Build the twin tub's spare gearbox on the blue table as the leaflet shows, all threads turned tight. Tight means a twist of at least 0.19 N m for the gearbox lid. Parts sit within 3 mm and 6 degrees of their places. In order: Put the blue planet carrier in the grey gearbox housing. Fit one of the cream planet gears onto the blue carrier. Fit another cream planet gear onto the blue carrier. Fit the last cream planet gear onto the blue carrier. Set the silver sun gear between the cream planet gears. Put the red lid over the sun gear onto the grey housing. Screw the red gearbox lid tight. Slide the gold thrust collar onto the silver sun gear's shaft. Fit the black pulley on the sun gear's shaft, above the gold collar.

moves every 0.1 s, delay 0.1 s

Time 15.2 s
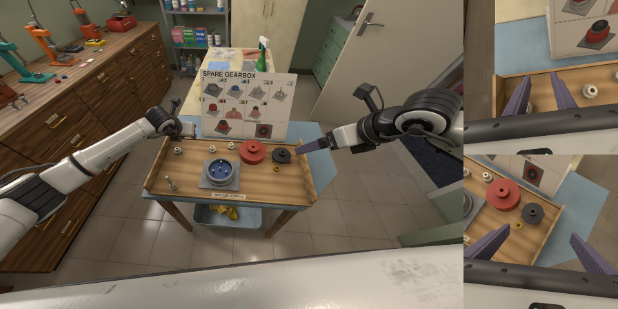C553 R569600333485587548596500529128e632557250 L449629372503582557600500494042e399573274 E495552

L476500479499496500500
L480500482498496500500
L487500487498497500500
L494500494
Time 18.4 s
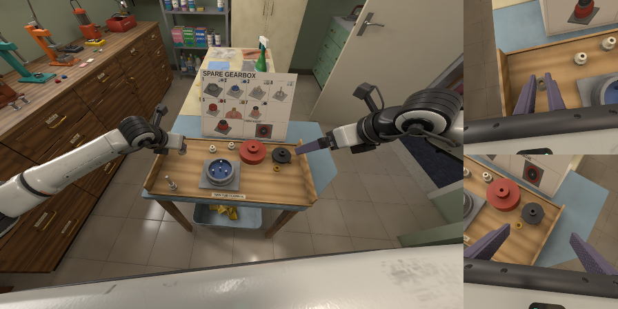C552 R569600333485587548596500529128e632557250 L453623352510584554598500482020e390571268 E495552

L548492484499508500500
L547491485499508500500
L546491485500508500500
L544492485500508499500
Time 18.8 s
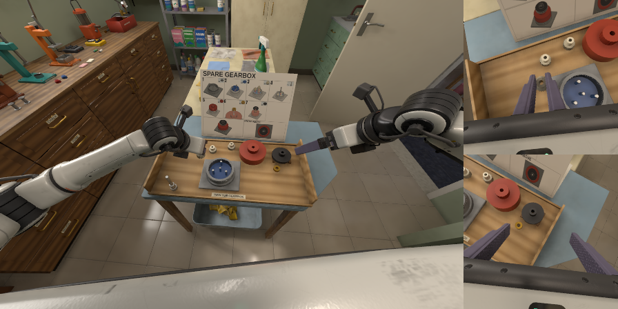C552 R569600333485587548596500529128e632557250 L474619345516584552596500471020e400574274 E495552

L538494487500507499500
L529497491500505500500
L517503495500503500500
L507508498
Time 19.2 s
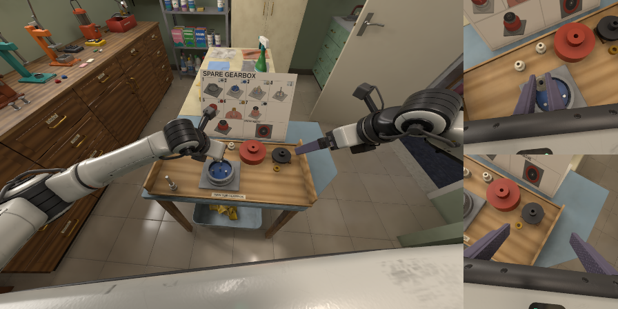C552 R569600333485587548596500529128e632557250 L489617340521584550593500462020e407575278 E495552

L501507499
hold
hold
hold
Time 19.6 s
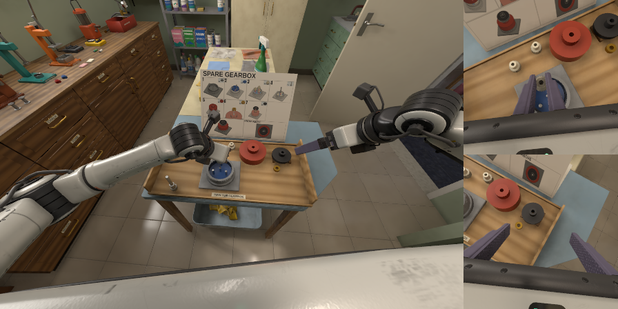C552 R569600333485587548596500529128e632557250 L489619340521584550592500462020e407576277 E495552

L500500500
L500501500
L500503500
L500505500
L500505500
L500505500
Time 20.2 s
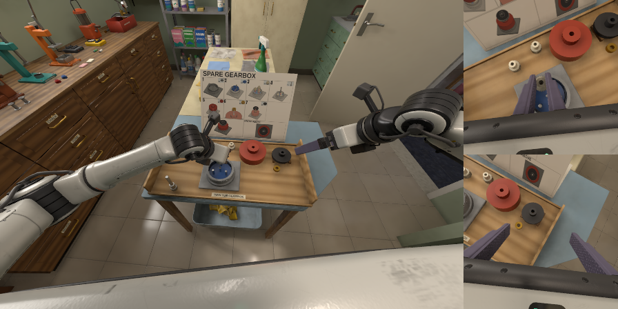C552 R569600333485587548596500529128e632557250 L490621340521584550592500462020e407576277 E495552

L500506500
L500506500
L500505500
L500505500
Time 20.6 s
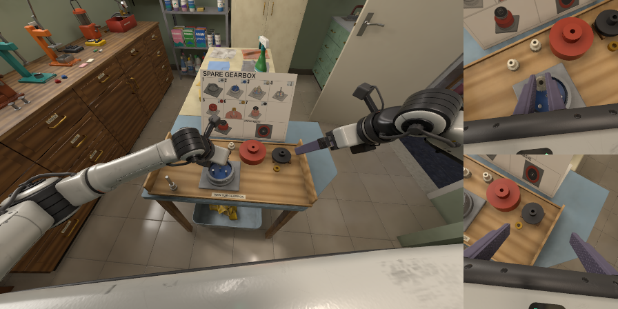C552 R569600333485587548596500529128e632557250 L490623340521584550592500462020e407577276 E495552

L500505500
L500505500
L500505500
L500505500
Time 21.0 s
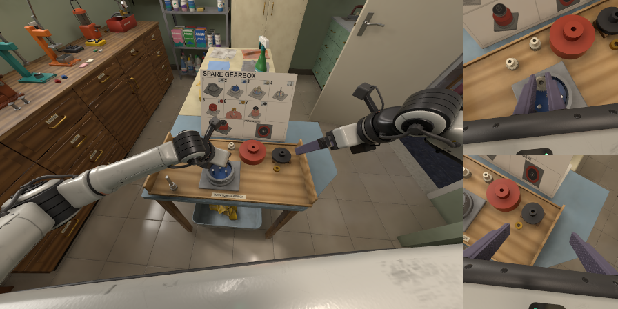C552 R569600333485587548596500529128e632557250 L489625340521584550592500462020e407578276 E495552

L500505500
L500506500
L500504500
L500502500
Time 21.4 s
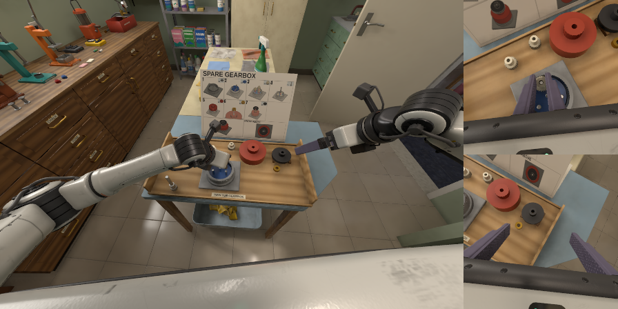C552 R569600333485587548596500529128e632557250 L490628340521584550592500462020e407579275 E495552

hold
hold
L500501500500500500510
L500501500500500500509
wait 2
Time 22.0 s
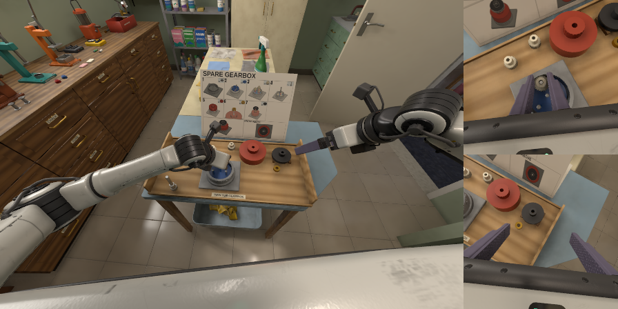C552 R569600333485587548596500529128e632557250 L490628340521584550592500462030e407579275 E495552

L500495502
L499487504500499500500
L494486513501498500500
L488493526501496500500
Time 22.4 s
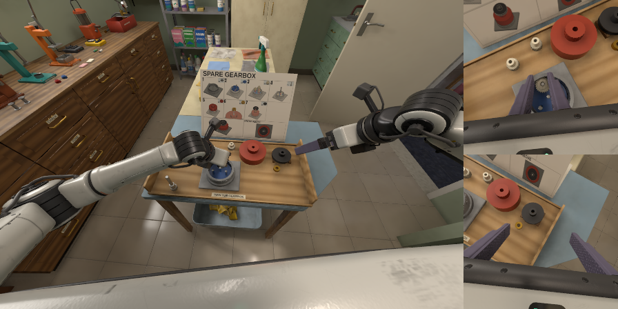C552 R569600333485587548596500529128e632557250 L488624342520584551593500463029e407577276 E495552

L483498536501494500514
L481499541501494500500
L482501539501495500500
L485505532501495500500
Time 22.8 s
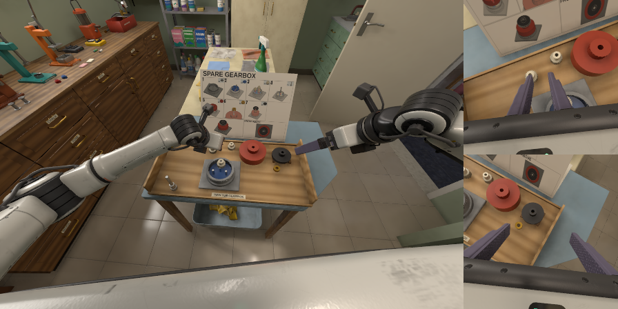C552 R569600333485587548596500529128e632557250 L481624359516583553596500471043e409575279 E495552

L490509521502496500500
L496512509
L499511502
L500505500
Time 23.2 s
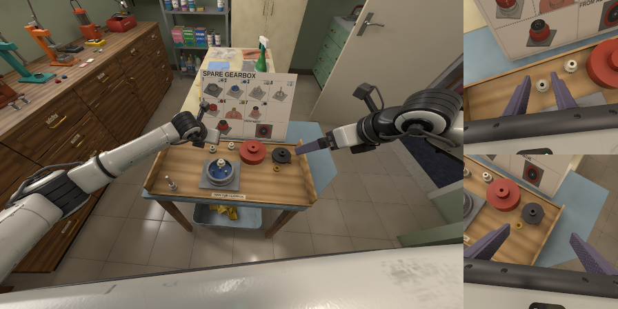C552 R569600333485587548596500529128e632557250 L478628365514582555597501474043e411576280 E495552

hold
hold
L500508500500500499500
L499515500
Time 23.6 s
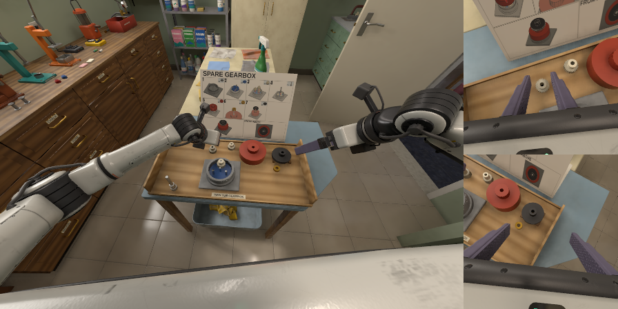C552 R569600333485587548596500529128e632557250 L478630365515582555597500474043e411576279 E495552

L499516500
L500512499
L500507499
hold
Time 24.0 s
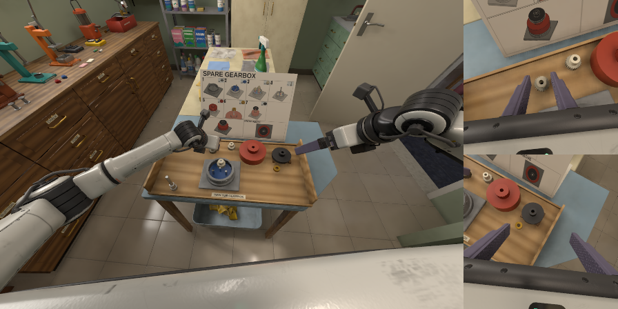C552 R569600333485587548596500529128e632557250 L478635365515582555597500474043e411578278 E495552

hold
L501499500500500500460
L501499500500500500460
L500500500500500500460
L500500500500500500468
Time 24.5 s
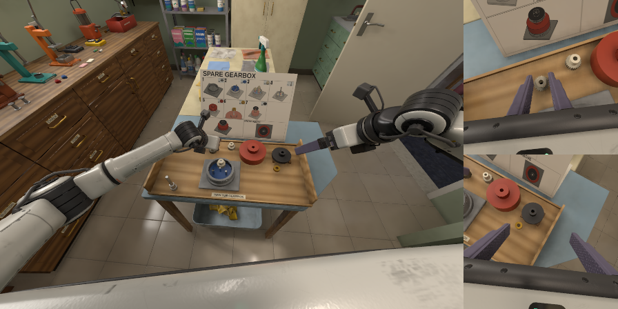C552 R569600333485587548596500529128e632557250 L478635365515582555597500474020e412578278 E495552

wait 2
L500499500
L500491499e497493503
L501481497500501500500
L504471491499503500500
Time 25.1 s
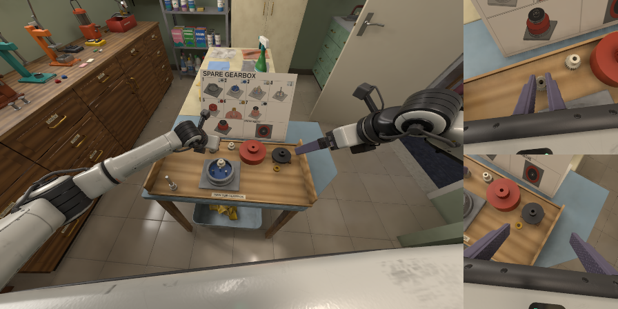C552 R569600333485587548596500529128e632557250 L478632364515582555597500474020e410576279 E495552

L507465486500504500500
L512467476500505500500
L515474468500506500500
L518486461499507500500
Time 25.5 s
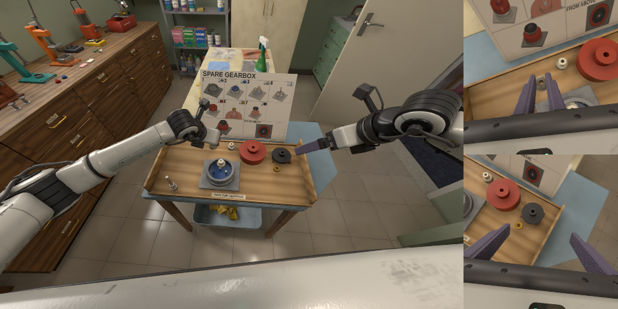C552 R569600333485587548596500529128e632557250 L482619356519582554595500468020e406573279 E495552

L520496457499506500500
L520501457499506500500
L519501460500506500500
L515501467500504500500
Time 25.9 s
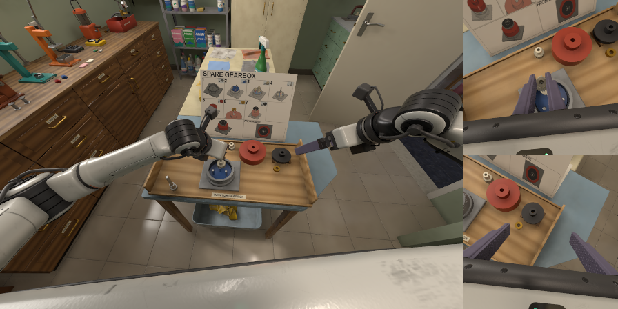C552 R569600333485587548596500529128e632557250 L490616338524582552591500459020e405575277 E495552

L512502475499503500500
L507507485499502500500
L503510495
L501507499
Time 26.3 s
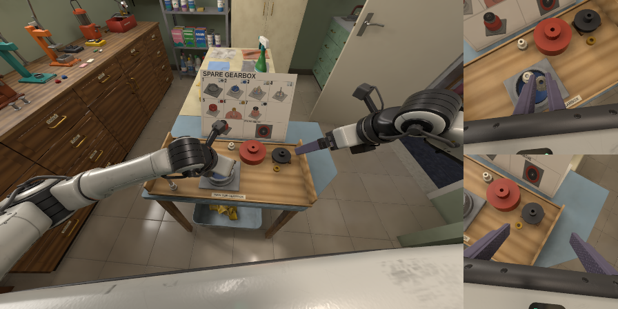C552 R569600333485587548596500529128e632557250 L495618328526582551589500455020e406578275 E495552

L500502500
hold
hold
L499501500
L499502500
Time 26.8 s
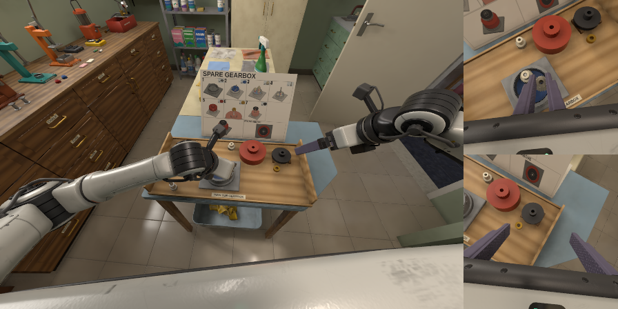C552 R569600333485587548596500529128e632557250 L495619328526582551589500455020e406578275 E495552

L499503500
L500504500
L500505500
L500505500
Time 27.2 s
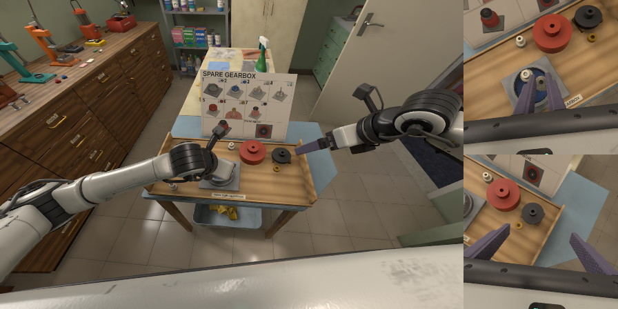C552 R569600333485587548596500529128e632557250 L495621328526582550589500455020e406579275 E495552

L499506500
L500506501
L500505501
L500505500
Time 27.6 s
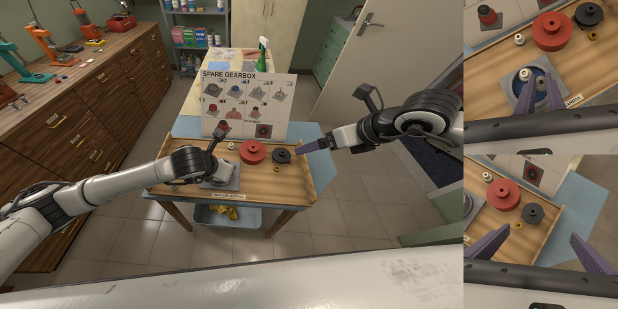C552 R569600333485587548596500529128e632557250 L495623328526582550589499455020e406580274 E495552

L500505500
L500505500
L500505500
L499506500
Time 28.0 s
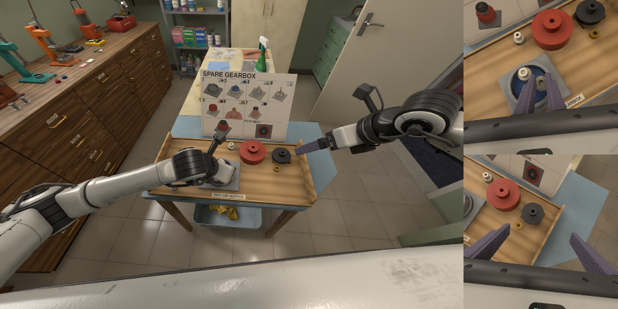C552 R569600333485587548596500529128e632557250 L495625328526582551589500455020e406581273 E495552

L499506500
L500506501
L500504501
hold
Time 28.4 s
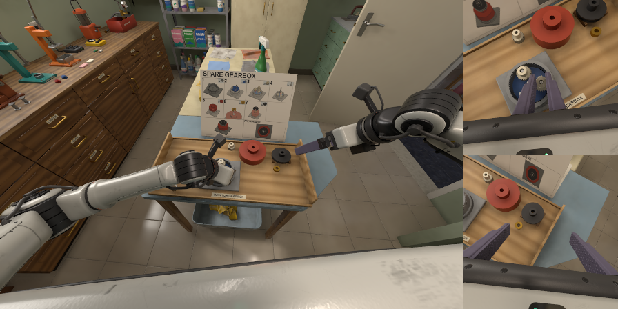C552 R569600333485587548596500529128e632557250 L495628328526582550589499455020e406581272 E495552

R500500500 L499501500
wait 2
L499501500500500500510
L499501500500500500508
hold
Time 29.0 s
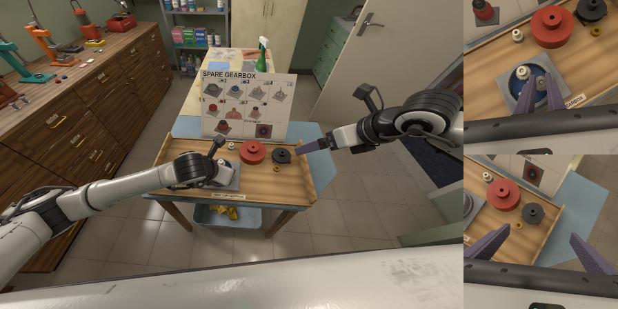C552 R569600333485587548596500529128e632557250 L495628328526582551589499455020e406581272 E495552

hold
L498501502
hold
L499496503
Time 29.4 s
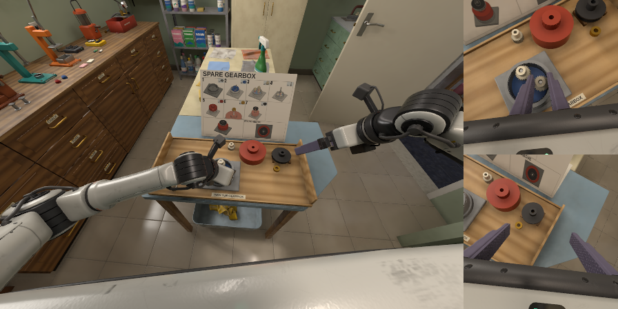C552 R569600333485587548596500529128e632557250 L495628328526582550589499455027e406582272 E495552

L499487506
L501481518501499501500
L504486532500498501500
L506493543500497500514
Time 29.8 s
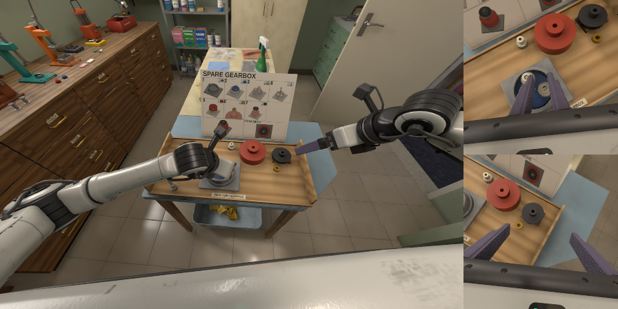C552 R569600333485587548596500529128e632557250 L495623336524583551590500456028e409578277 E495552

L507497548e519488518
L507499550501498500500
L507499551501497500500
L507503546501497500500
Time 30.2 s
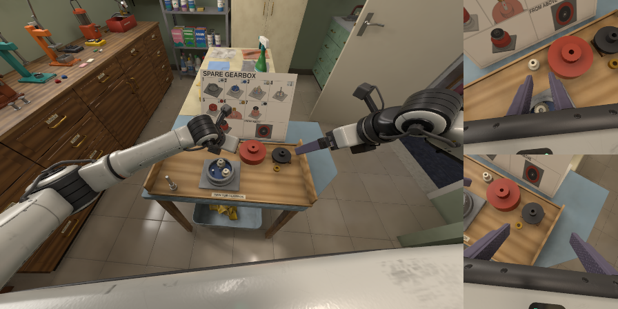C552 R569600333485587548596500529128e632557250 L498622357522583552592500460042e419573284 E495552

L505510538501498500500
L503515526501498500500
L501515513
L501512504
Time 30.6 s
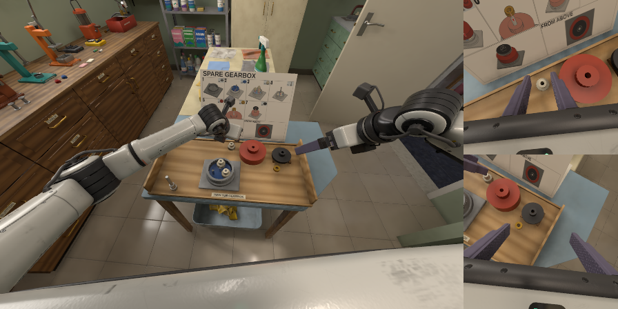C552 R569600333485587548596500529128e632557250 L500627369521583552593500463042e427572287 E495552

hold
hold
hold
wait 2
L500508500501500499500
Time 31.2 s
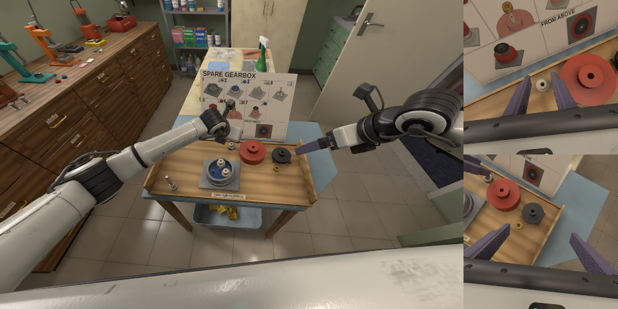C552 R569600333485587548596500529128e632557250 L500629369521582553593501463042e427573286 E495552

L500515500
L500516500
L501512500
hold
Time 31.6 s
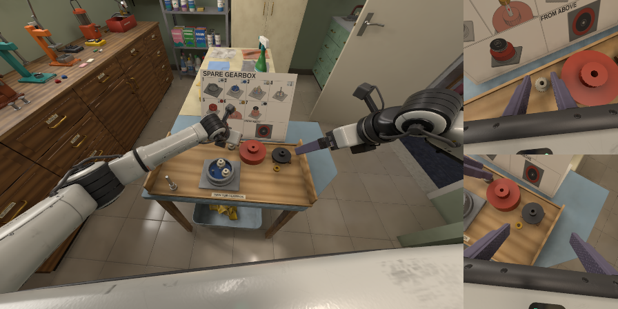C552 R569600333485587548596500529128e632557250 L500634369521582554593500463042e428576285 E495552

L500502500
hold
L500500500500500500460
L500500500500500500460
L500500500500500500460
